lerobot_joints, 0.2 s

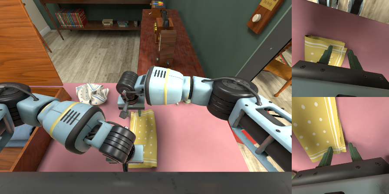R joints 100 1 -94 76 -104 83 77, 479 59 23, -1 -1 -100, 0 100 -1, 47. L joints 100 24 -106 133 63 -82 -68, 275 60 23, 0 -4 -100, 0 100 -4, 47. Torso joints 417. Base. Head 0 52. Camera 184 0 537, 62 0 -79, 0 -100 0
{"right_j1.pos": 100.3, "right_j2.pos": 0.7, "right_j3.pos": -94.0, "right_j4.pos": 75.7, "right_j5.pos": -103.7, "right_j6.pos": 83.3, "right_j7.pos": 76.7, "right_grip.pos": 43, "left_j1.pos": 99.8, "left_j2.pos": 24.0, "left_j3.pos": -105.7, "left_j4.pos": 132.5, "left_j5.pos": 63.3, "left_j6.pos": -82.1, "left_j7.pos": -67.9, "left_grip.pos": 43, "t1.pos": 416.7, "forward.pos": 0.0, "left.pos": 0.0, "turn_left.pos": 0.0, "pan.pos": 0.0, "tilt.pos": 52.0}

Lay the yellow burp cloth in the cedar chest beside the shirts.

{"right_j1.pos": 99.6, "right_j2.pos": 0.0, "right_j3.pos": -94.8, "right_j4.pos": 74.5, "right_j5.pos": -104.3, "right_j6.pos": 83.2, "right_j7.pos": 76.5, "right_grip.pos": 40, "left_j1.pos": 98.6, "left_j2.pos": 24.8, "left_j3.pos": -106.7, "left_j4.pos": 131.8, "left_j5.pos": 61.1, "left_j6.pos": -80.4, "left_j7.pos": -68.9, "left_grip.pos": 39, "t1.pos": 416.7, "forward.pos": 0.0, "left.pos": 0.2, "turn_left.pos": 0.0, "pan.pos": 0.0, "tilt.pos": 52.0}
